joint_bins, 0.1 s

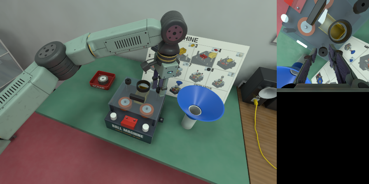R joints 28 105 79 66 80 106 162, 510 -538 145, 0 0 -100, 98 20 0, 36. Torso joints 544. Base. Camera 131 -409 556, 66 -7 -75, -8 -100 3

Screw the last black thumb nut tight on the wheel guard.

128 129 130 127 126 127 91 76 128 128 128 128
